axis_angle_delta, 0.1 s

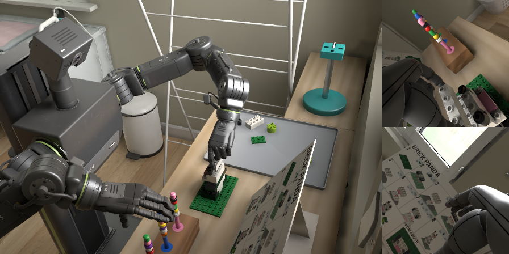R 470 -281 286, 31 14 -94, 85 40 34, 81, tips 13 -10 103, 18 89 104, 3 90 105, -11 90 102, -24 88 86. L 482 65 136, 0 0 -100, 3 100 0, 41, tips 13 -2 105, 13 -73 105, 5 -38 53, -8 -35 47, -18 -35 43. Base. Camera 771 -652 854, -36 70 -61, 91 40 -8

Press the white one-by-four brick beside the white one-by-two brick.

right position: 0.0 0.0 0.0; rotation: 0.43 0.90 0.11 0.1
left position: 0.0 0.0 -0.3; rotation: 0.05 0.20 0.98 0.1; gripper: 2.6; thumb: 0.0 -1.5 0.0; index: 0.1 1.4 -0.1; middle: 0.0 0.0 0.0; ring: 0.0 0.1 0.1; little: 0.0 0.0 0.0
base: 0.0 0.0 0.0
